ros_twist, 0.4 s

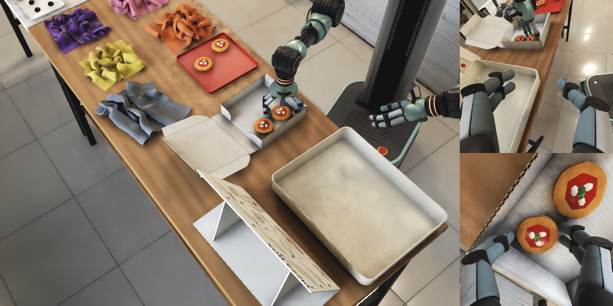R 610 -187 820, 5 3 -100, 49 -87 0, 72, tips 0 -45 145, 12 43 146, -12 45 146. L 560 119 954, 15 -79 -60, -96 4 -29, 69, tips 0 44 146, 12 -42 146, -12 -43 147. Base. Camera 1581 282 2133, -46 -33 -82, -55 83 -3

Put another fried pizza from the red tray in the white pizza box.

right_twist: {linear: {x: 0.000, y: -0.005, z: 0.097}, angular: {x: 0.00, y: 0.00, z: 0.00}}
right_gripper: {position: 0.072}
right_thumb: {thumb_x: 0.000, thumb_y: 0.000, thumb_z: 0.000}
right_index: {index_x: 0.000, index_y: 0.000, index_z: 0.000}
right_middle: {middle_x: 0.000, middle_y: -0.004, middle_z: 0.000}
left_twist: {linear: {x: 0.000, y: 0.000, z: 0.000}, angular: {x: 0.00, y: 0.00, z: 0.00}}
left_gripper: {position: 0.070}
left_thumb: {thumb_x: 0.000, thumb_y: 0.000, thumb_z: 0.000}
left_index: {index_x: 0.000, index_y: 0.000, index_z: 0.000}
left_middle: {middle_x: 0.000, middle_y: 0.000, middle_z: 0.000}
cmd_vel: {linear: {x: 0.000, y: 0.000}, angular: {z: 0.000}}
